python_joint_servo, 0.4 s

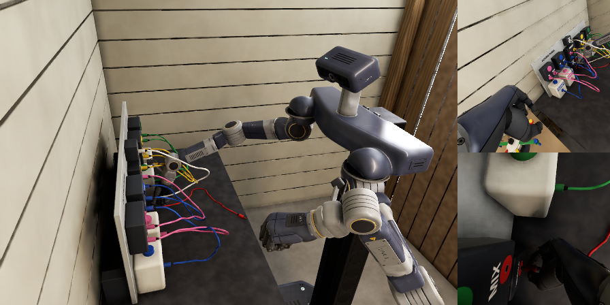R joints 35 70 -98 33 88 -49 119, 693 -336 49, 56 55 -62, -15 -67 -73, 0, tips 12 37 123, 21 59 126, 7 45 63, -10 42 56, -22 42 51. L joints 82 76 -38 100 103 -95 -5, 405 343 441, 12 -25 -96, -88 43 -22, 12, tips 15 -28 124, 16 -66 125, 6 -44 75, -10 -40 66, -21 -39 59. Torso joints 660. Base. Camera 659 848 1014, -22 -83 -51, -97 25 2
right.servo_j([0.612, 1.225, -1.703, 0.580, 1.531, -0.851, 2.073])
right.gripper.move(0.000)
right.move_thumb(0.012, 0.037, 0.123)
right.move_index(0.021, 0.059, 0.126)
right.move_middle(0.007, 0.045, 0.063)
right.move_ring(-0.010, 0.042, 0.056)
right.move_little(-0.022, 0.042, 0.051)
left.servo_j([1.424, 1.332, -0.668, 1.739, 1.795, -1.665, -0.090])
left.gripper.move(0.012)
left.move_thumb(0.015, -0.028, 0.124)
left.move_index(0.016, -0.066, 0.125)
left.move_middle(0.006, -0.044, 0.075)
left.move_ring(-0.010, -0.040, 0.066)
left.move_little(-0.021, -0.039, 0.059)
torso.move(0.660)
base.move(0.000, 0.000, 0.000)

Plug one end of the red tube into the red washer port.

right.servo_j([0.603, 1.226, -1.698, 0.570, 1.535, -0.848, 2.066])
right.move_thumb(0.020, 0.058, 0.115)
right.move_index(0.021, 0.035, 0.115)
right.move_ring(-0.010, 0.043, 0.056)
right.move_little(-0.021, 0.041, 0.051)
left.move_index(0.015, -0.066, 0.125)
